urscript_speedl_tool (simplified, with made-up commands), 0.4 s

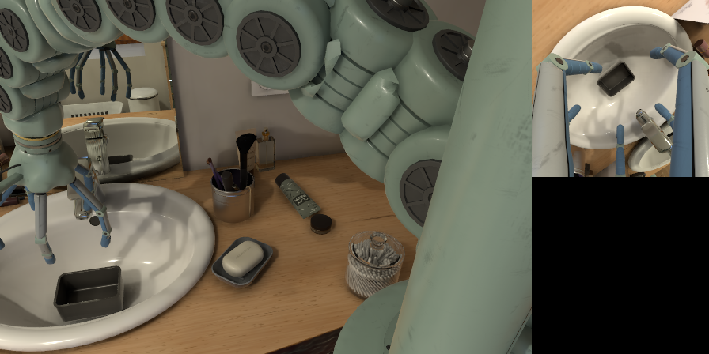R -360 483 551, -20 97 14, -19 -17 97, 123, tips 0 -58 191, 80 -26 191, 43 59 191, -43 59 192, -79 -26 192. Camera 1488, 0 56 83, 100 0 0

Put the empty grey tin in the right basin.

halt
